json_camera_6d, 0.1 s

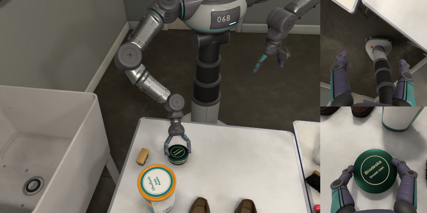R 64 158 870, 9 100 -3, -100 8 -4, 67, tips 0 -39 97, 8 36 98, -8 43 96. L 377 -139 867, 8 70 71, -96 24 -13, 83, tips 0 50 96, 8 -49 97, -8 -49 97. Camera 766, -8 -70 -71
{"right": {"position": [0.064, 0.158, 0.870], "rotation": [0.039, -0.038, -0.999, -0.996, 0.084, -0.042], "gripper": 0.067, "thumb": [0.000, -0.039, 0.097], "index": [0.008, 0.036, 0.098], "middle": [-0.008, 0.043, 0.096]}, "left": {"position": [0.377, -0.139, 0.867], "rotation": [0.267, 0.670, -0.693, -0.961, 0.244, -0.134], "gripper": 0.083, "thumb": [0.000, 0.050, 0.096], "index": [0.008, -0.049, 0.097], "middle": [-0.008, -0.049, 0.097]}}

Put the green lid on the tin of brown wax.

{"right": {"position": [0.064, 0.164, 0.870], "rotation": [0.045, 0.074, -0.996, -0.995, 0.095, -0.038], "gripper": 0.053, "thumb": [0.000, -0.026, 0.098], "index": [0.008, 0.031, 0.098], "middle": [-0.008, 0.025, 0.098]}, "left": {"position": [0.377, -0.139, 0.866], "rotation": [0.267, 0.670, -0.693, -0.961, 0.244, -0.134], "gripper": 0.083, "thumb": [0.000, 0.050, 0.096], "index": [0.008, -0.049, 0.097], "middle": [-0.008, -0.049, 0.097]}}
